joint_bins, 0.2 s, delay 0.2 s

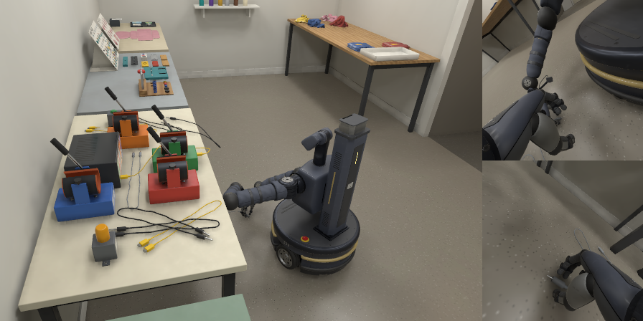R joints 51 -2 -85 39 -76 43 115, 502 114 17, -10 8 -99, 8 99 7, 28, tips 15 25 124, 24 69 126, 6 68 125, -10 41 66, -21 39 60. L joints 82 72 -108 118 -71 43 132, 374 220 219, -11 -2 -99, -18 98 0, 49, tips 15 -15 124, 24 -79 125, 7 -79 125, -10 -40 66, -22 -39 59. Torso joints 49. Base. Camera -997 1495 1711, 65 -56 -52, -64 -77 4

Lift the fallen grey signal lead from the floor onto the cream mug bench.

128 127 129 126 129 129 126 22 128 128 128 128 127 128 128 127 128 128 128 128 128 128 128 128 128 128 128 128 128 128 131 128 128 128 128 128 128 128 128 128 128 128 128 128 128 128 128 128 128 128
